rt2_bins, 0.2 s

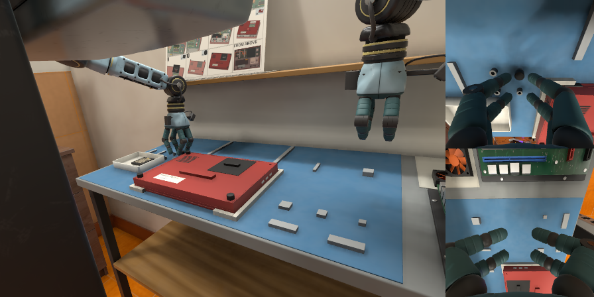R 370 -226 929, 0 0 -100, -100 0 0, 30, tips 19 -23 109, 19 23 109, -19 23 109, -19 -23 109. L 443 365 832, -15 0 -99, 0 -100 0, 24, tips 19 20 131, 19 -21 131, -19 -20 131, -19 20 131. Base. Camera -114 -250 1073, 76 57 -30, 57 -81 -11

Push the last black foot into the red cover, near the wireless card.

0 128 128 128 128 128 128 187 128 128 128 128 128 128 128 128 128 128 128 128 128 128 127 128 128 128 199 128 128 128 128 128 128 128 128 128 128 128 128 128 128 128
